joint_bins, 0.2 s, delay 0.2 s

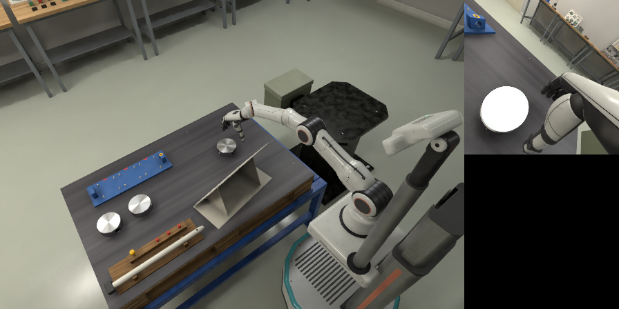R joints -1 66 48 3 34 -26, 918 61 222, 0 1 -100, 98 18 0, 130, tips 21 -9 177, 30 142 178, 6 142 178, -18 142 173, -39 137 151. Torso joints 440. Base. Camera -162 774 1543, 55 -35 -76, -59 -81 -5

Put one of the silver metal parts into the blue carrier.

120 116 145 126 120 138 243 128 128 128 128 128 128 128 128 128 128 128 128 128 128 128 128 128 128 128
